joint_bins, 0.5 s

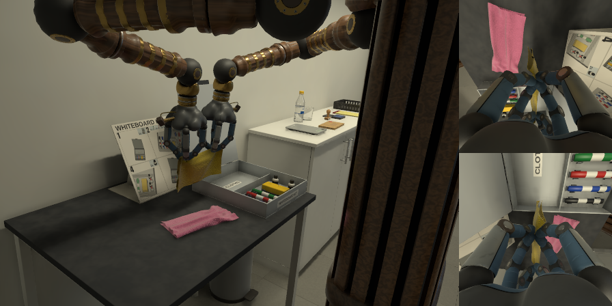R joints 48 85 -109 125 70 -74 -54, 552 -149 199, 9 5 -99, -69 72 -3, 6, tips 0 -13 174, 9 4 172, -1 13 174, -12 -3 173. L joints 27 88 -110 117 74 -71 -43, 555 0 199, 8 -5 -100, 72 69 3, 6, tips 0 14 175, 5 -5 171, -6 -12 175, -7 2 171. Torso joints 480. Base. Camera -205 799 560, 56 -78 -30, -80 -60 6

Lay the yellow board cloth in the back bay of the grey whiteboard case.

176 140 120 130 129 147 84 0 128 128 128 128 128 128 128 128 128 128 128 128 77 122 138 92 129 121 143 0 128 128 128 128 128 128 128 128 128 128 128 128 128 128 128 128
